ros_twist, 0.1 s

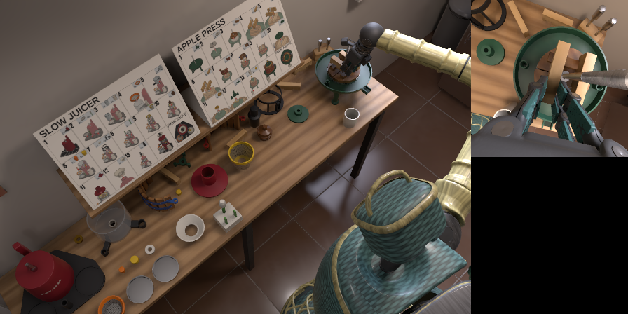R 775 -512 936, 25 4 -97, 16 -99 0, 19. Base. Camera -47 446 2323, 45 -22 -87, -52 -85 -5

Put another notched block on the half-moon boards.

twist: {linear: {x: 0.003, y: 0.004, z: -0.020}, angular: {x: -0.03, y: 0.04, z: 0.04}}
gripper: {position: 0.007}
cmd_vel: {linear: {x: 0.000, y: 0.000}, angular: {z: 0.00}}
